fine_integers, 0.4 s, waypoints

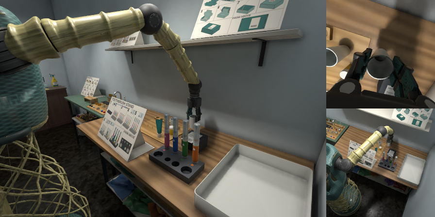R 890 -463 926, 1 0 -100, -7 -100 -1, 54. Base. Camera 7 -945 1335, 72 62 -32, 65 -76 -2
88957,-46284,92632,-31345,1164,-216,5351,0,0,0

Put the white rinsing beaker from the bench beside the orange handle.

83529,-52217,97538,-31365,1158,-92,4393,2,2,0
